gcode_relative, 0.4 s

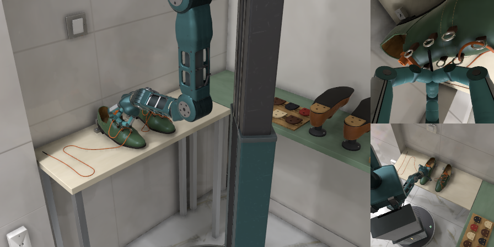R 360 -316 98, 62 -31 -72, 23 95 -21, 0, tips 0 -7 137, 7 4 137, -7 4 136. Base. Camera 148 1215 934, -4 -87 -49, -100 5 -1

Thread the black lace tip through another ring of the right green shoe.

G91 G1 X-1.3 Y-0.8 Z-0.9 A0.0 B0.0 C0.3 S0.0
